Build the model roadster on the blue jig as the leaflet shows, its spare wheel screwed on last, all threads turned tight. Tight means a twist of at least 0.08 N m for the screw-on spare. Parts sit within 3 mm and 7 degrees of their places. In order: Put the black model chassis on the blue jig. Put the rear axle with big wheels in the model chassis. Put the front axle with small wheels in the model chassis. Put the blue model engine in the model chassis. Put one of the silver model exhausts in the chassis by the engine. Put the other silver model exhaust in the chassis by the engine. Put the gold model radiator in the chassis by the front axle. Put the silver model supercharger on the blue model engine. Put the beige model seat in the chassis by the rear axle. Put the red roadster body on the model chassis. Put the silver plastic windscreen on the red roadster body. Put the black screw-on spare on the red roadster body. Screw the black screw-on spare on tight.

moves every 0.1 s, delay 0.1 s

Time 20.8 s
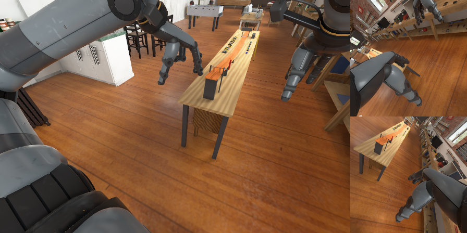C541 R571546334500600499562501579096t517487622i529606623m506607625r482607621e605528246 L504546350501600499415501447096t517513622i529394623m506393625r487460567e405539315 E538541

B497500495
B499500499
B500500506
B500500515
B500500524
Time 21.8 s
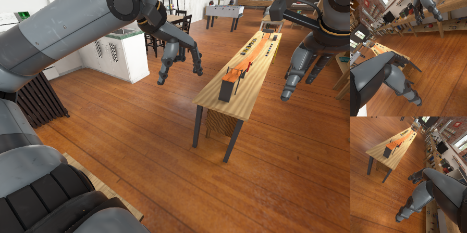C541 R570546334500600499562501579096t517487622i529606623m506607625r482607621e605528247 L504546349501600499415500447096t517513622i529394623m506393625r487460567e405539315 E538541

L499500500500499500500 B500500562
B500500567
B500500572
R499500500 B499500575
R499500500 B499500578
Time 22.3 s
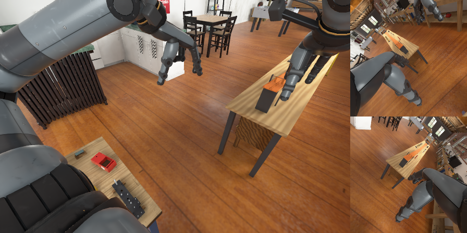C541 R570546334500600499562501579096t517487622i529606623m506607625r482607621e605528247 L504547350501600499416500446096t517513622i529394623m506393625r487460567e405539315 E538541

L499500499 B500500581
B500500583
B500500583
B499500583
B499500582
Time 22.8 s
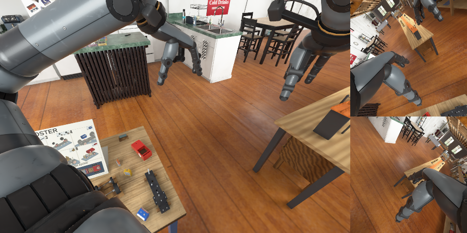C541 R570547335500600499562501579096t517487622i529606623m506607625r482607621e604528251 L503547350501600499416500446096t517513622i529394623m506393625r487460567e402540312 E538541

B500500581
B500500579
B500500577
B499500573
B499500569
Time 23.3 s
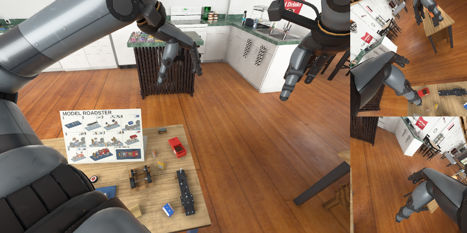C541 R570546335500600499562501579096t517487622i529606623m506607625r482607621e605528247 L503547350501600499416500446096t517513622i529394623m506393625r487460567e405540315 E538541

L500499499 B500500563
B500500558
B500500552
R502500499 B500500546
B500500540
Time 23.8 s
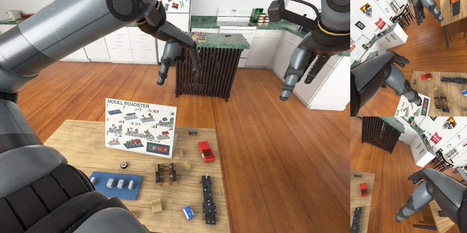C541 R570546335500600499562501579096t517487622i529606623m506607625r482607621e605528247 L504547350501600499416500446096t517513622i529394623m506393625r487460567e405540315 E538541

L501500499 B499500533
B499500525
L501499499 B500500518
R502500499 L502499499500501500500 B500500510
hold
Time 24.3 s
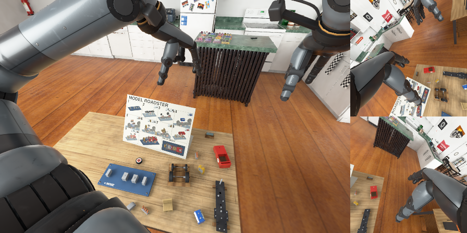C541 R570546334500600499562501579096t517487622i529606624m506607625r482607621e606528247 L504546350501600499416501446096t517513622i529394623m506393625r487460567e405539315 E538541

L502500500500500500500
hold
hold
hold
hold
